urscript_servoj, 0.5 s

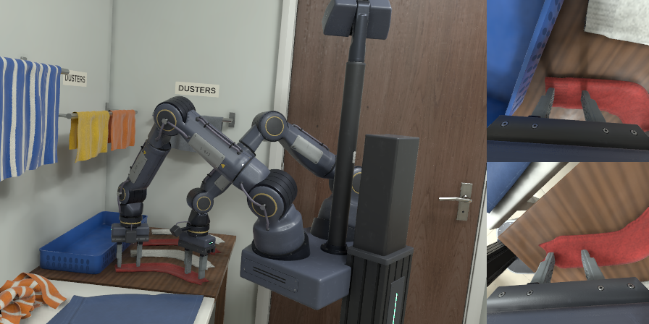R joints -61 77 -5 78 -8 42 -30, 309 238 22, 0 1 -100, 99 11 0, 46. L joints 18 48 -5 91 -27 37 -29, 488 355 22, 0 0 -100, -49 -87 0, 46. Torso joints 539. Base. Camera -678 1130 552, 67 -73 -13, -73 -68 8
servoj([-1.0603, 1.3518, -0.0844, 1.3637, -0.1436, 0.7252, -0.5270]) # right
rq_move(149) # right
servoj([0.3124, 0.8365, -0.0788, 1.5868, -0.4636, 0.6431, -0.5081]) # left
rq_move(148) # left
set_torso([0.539])
set_base([0.000, 0.000, 0.0000])

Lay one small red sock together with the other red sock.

servoj([-1.0582, 1.3642, -0.0845, 1.3591, -0.1447, 0.7172, -0.5266]) # right
servoj([0.3139, 0.8479, -0.0807, 1.5834, -0.4649, 0.6348, -0.5064]) # left
set_base([0.000, 0.000, -0.0003])
